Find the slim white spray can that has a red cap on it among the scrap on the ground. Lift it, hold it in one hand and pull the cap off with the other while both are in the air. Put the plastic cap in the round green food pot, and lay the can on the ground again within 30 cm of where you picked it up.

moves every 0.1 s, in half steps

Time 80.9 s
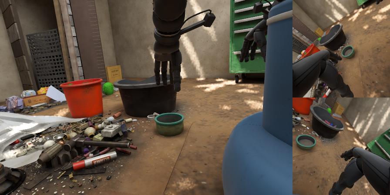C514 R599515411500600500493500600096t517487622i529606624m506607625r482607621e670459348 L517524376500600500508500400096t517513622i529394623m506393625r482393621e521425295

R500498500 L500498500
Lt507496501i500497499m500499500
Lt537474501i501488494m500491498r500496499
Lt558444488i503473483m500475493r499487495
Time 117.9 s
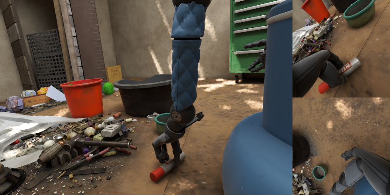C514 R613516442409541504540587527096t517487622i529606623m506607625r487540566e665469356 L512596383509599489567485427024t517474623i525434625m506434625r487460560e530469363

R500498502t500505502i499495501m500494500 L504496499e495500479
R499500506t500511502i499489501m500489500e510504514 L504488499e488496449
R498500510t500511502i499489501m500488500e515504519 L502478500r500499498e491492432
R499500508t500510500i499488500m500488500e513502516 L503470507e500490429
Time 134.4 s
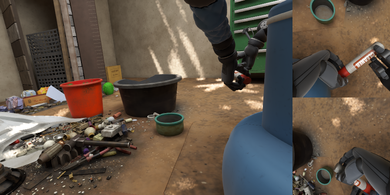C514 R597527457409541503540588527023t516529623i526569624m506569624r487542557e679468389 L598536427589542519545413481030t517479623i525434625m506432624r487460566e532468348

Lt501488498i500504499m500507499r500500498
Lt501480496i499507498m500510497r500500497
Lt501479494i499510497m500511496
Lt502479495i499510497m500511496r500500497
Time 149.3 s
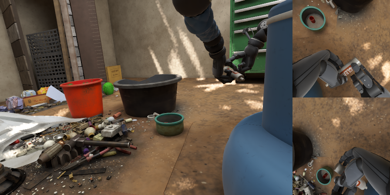C514 R597527457409541503540588527045t516517623i526579625m506579624r487540562e679468389 L596532445589541520545413478023t517473624i525433625m506434625r486457557e530470362

Rr500500504
hold
hold
Rr500500501 L478506500
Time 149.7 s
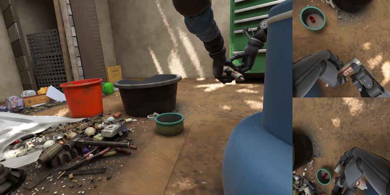C514 R597527457409541503540588527045t516516623i526578625m506578624r487540566e679468389 L596532445589541520545413478023t517473624i525433625m506434625r486457557e530470362

L455518501
L442524496502502502500
L435526487501504508500
L430530468501512516500e453488492
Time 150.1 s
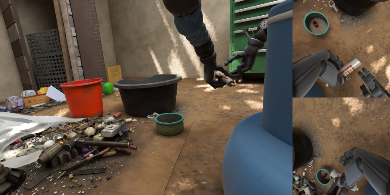C514 R597527457409541503540588527045t516516623i526578625m506578624r487540567e679468389 L584537444588543518547415477023t517473624i525433625m506434625r486457557e523468361

L427532453502518523500e448484485
L424534445504520527500e453482478
L424534445504520527500e459482477
L426534443504520527500e463482478
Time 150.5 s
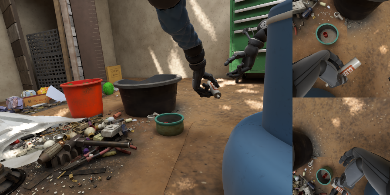C514 R597527457409541503540587527045t516516623i526578625m506578624r487540567e679468389 L567546432580559507558426467023t517473624i525433625m506434625r486457557e513464356

L426534443503520529500e465482480
L426534443503520529500
L426536445503520529500
L426536443502520527500
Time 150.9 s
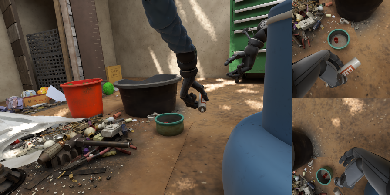C514 R597527457409541503540588527045t516516623i526578625m506578624r487540567e679468389 L550555419566575497567440455023t517473624i525433625m506434625r486457557e506460351

L426534443502520527500
L426534445503520529500
L426536443503520529500
L426536443503520529500
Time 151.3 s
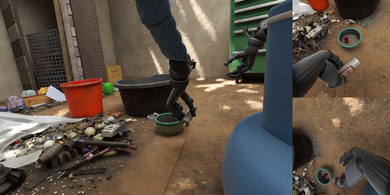C514 R597527457409541503540588527045t516516623i526578625m506578624r487540567e679468389 L533564406547588490570456444023t517473624i525433625m506434625r486457557e503457345

L428536443504520527500e499494482
L428536443504520527500e503498482
L428536443503520529500e513504482
L434540446504518527500
